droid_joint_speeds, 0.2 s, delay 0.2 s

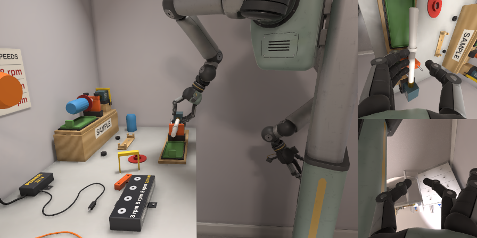R joints -42 15 -28 100 33 -94 86, -40 -223 717, -61 -17 -78, 10 -99 14, 25, tips 0 -22 145, 23 102 129, 0 21 146, -23 101 131. L joints 100 -12 -127 105 -77 -19 58, 470 22 981, 47 26 -84, 73 42 54, 34, tips 0 27 145, 23 -25 146, 0 -25 146, -23 -25 147. Torso joints 875. Base. Camera -83 851 1241, 54 -80 -27, -83 -56 -1

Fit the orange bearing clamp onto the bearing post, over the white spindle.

[0.00, 0.00, 0.00, 0.00, 0.00, 0.00, 0.00, 0.80, 0.000, 0.000, 0.000, 0.000, 0.000, 0.000, 0.000, 0.000, 0.000, 0.000, 0.000, 0.000, 0.00, 0.00, 0.00, 0.00, 0.00, 0.00, 0.00, 0.12, 0.000, 0.141, -0.009, 0.000, -0.232, -0.061, 0.000, -0.155, -0.008, 0.000, -0.260, -0.068, 0.000, 0.000, 0.000, 0.00]
